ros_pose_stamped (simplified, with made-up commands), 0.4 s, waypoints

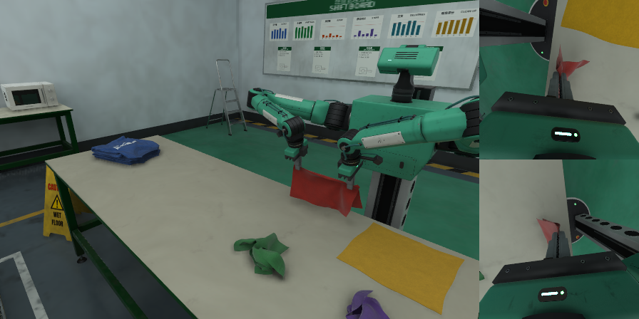R 325 -289 974, -32 0 -95, -95 0 32, 2. L 322 -51 964, -32 1 -95, 95 0 -32, 3. Base. Camera 1324 297 1459, -67 -64 -37, -69 72 0
right_pose: {position: {x: 0.3253, y: -0.2890, z: 0.9743}, orientation: {x: 0.697, y: -0.698, z: -0.115, w: 0.117}}
right_gripper: {position: 0.0023}
left_pose: {position: {x: 0.3222, y: -0.0510, z: 0.9639}, orientation: {x: -0.696, y: -0.699, z: 0.113, w: 0.119}}
left_gripper: {position: 0.0033}
base: {forward: 0.0000, left: 0.0000, turn_left: 0.000}

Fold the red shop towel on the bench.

right_pose: {position: {x: 0.3197, y: -0.2900, z: 0.9763}, orientation: {x: 0.696, y: -0.700, z: -0.112, w: 0.115}}
right_gripper: {position: 0.0000}
left_pose: {position: {x: 0.3168, y: -0.0511, z: 0.9657}, orientation: {x: -0.698, y: -0.698, z: 0.110, w: 0.117}}
left_gripper: {position: 0.0000}
base: {forward: -0.0968, left: 0.0000, turn_left: 0.000}
